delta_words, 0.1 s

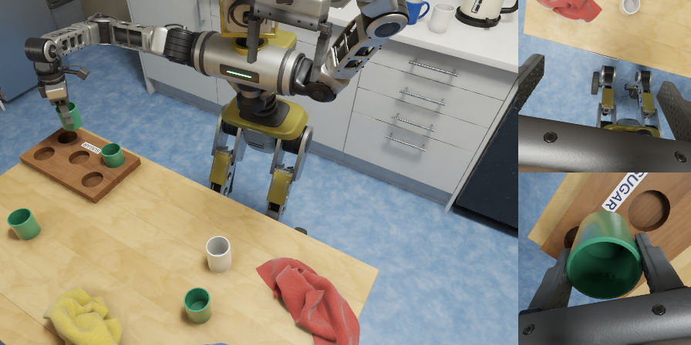R -562 743 945, 0 100 0, 37 0 -93, 58. L 45 368 610, -10 98 -18, -88 0 47, 110. Base. Camera 1691, 1 72 69, 100 -1 0

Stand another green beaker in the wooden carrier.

R left 34 down 9 away 16 tipaway 1 cw 4 close 4 L right 0 tipaway 0 B500500500
